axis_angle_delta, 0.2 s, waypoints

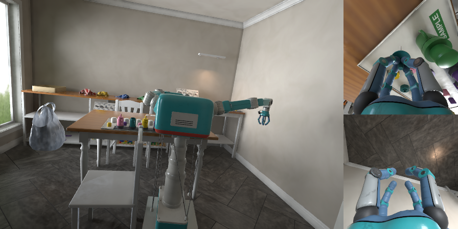R 306 -803 192, -1 1 -100, 95 -32 -1, 31, tips 0 -22 123, 22 0 123, 0 22 123, -22 0 123. L 476 -46 135, 1 0 -100, -97 -23 -1, 8, tips 0 11 124, 11 0 123, 0 -11 124, -11 0 123. Base. Camera -1401 133 509, 98 -3 -19, -1 -99 12

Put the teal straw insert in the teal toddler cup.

right position: 0.0 0.1 0.1; rotation: -0.64 -0.77 0.02 0.1; middle: 0.0 -0.1 0.0; ring: 0.1 0.0 0.0
left position: -1.7 4.2 2.5; rotation: 0.08 0.97 0.24 0.1; gripper: 0.0; thumb: 0.0 -0.9 -0.4; index: -1.0 0.0 -0.5; middle: 0.0 1.3 -0.6; ring: 1.1 0.0 -0.6
base: 0.0 0.0 0.0
